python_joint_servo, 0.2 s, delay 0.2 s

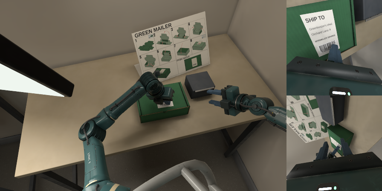R joints 117 32 -126 91 -35 17 -115, 591 -32 157, 43 70 -57, -46 -37 -81, 40. L joints 70 37 -54 88 77 -88 41, 562 153 93, 22 -34 -91, -8 -94 33, 0. Torso joints 301. Base. Camera 69 82 857, 54 21 -82, 27 -96 -7
right.servo_j([2.046, 0.551, -2.206, 1.594, -0.608, 0.301, -1.999])
right.gripper.move(0.040)
left.servo_j([1.215, 0.639, -0.945, 1.539, 1.349, -1.541, 0.724])
left.gripper.move(0.000)
torso.move(0.301)
base.move(0.000, 0.000, 0.000)

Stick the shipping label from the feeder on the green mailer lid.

left.servo_j([1.276, 0.716, -0.880, 1.513, 1.429, -1.636, 0.649])
left.gripper.move(0.017)
